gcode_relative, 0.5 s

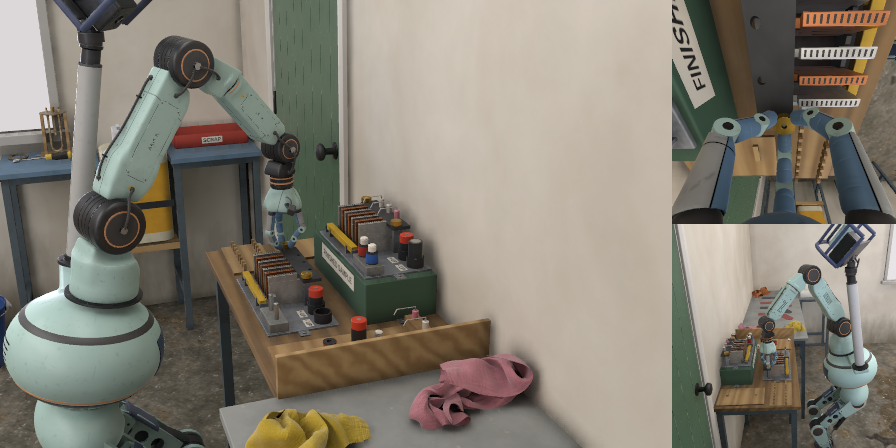R 390 163 88, 0 0 -100, -86 52 0, 19, tips 0 -17 146, 16 8 146, -15 10 146. Base. Camera -87 -1645 782, 31 89 -33, 94 -33 -1

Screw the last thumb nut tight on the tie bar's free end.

G91 G1 X0.9 Y0.1 Z-0.4 A0.0 B0.2 C-57.3 S4.5
M100 (middle) 0.0 -1.0 -0.7
